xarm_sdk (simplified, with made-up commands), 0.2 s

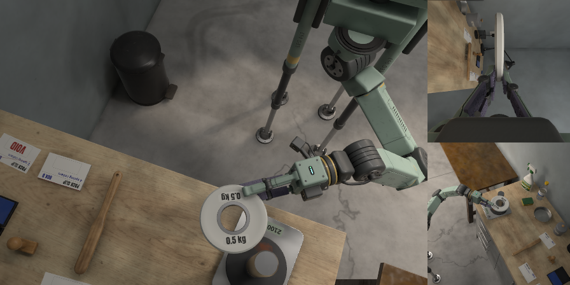R 716 -136 1147, 58 -81 -1, 1 0 100, 12. Camera 898 -144 1883, -33 -13 -94, -34 94 -1
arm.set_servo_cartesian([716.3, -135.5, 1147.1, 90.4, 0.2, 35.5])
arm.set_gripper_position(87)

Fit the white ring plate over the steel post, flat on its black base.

arm.set_servo_cartesian([739.6, -100.4, 1156.1, 89.3, 0.0, 38.0])
arm.set_gripper_position(0)
